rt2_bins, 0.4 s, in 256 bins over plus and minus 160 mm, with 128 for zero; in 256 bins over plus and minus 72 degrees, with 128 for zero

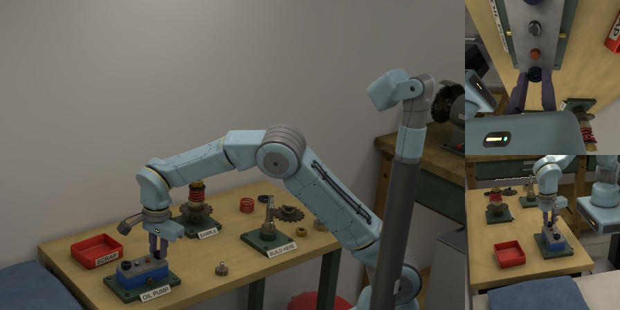R 502 378 82, -1 1 -100, 97 26 0, 23. Base. Camera -824 1228 1029, 71 -58 -40, -61 -79 6

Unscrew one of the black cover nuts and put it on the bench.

0 122 134 129 127 127 220 255 128 128 128
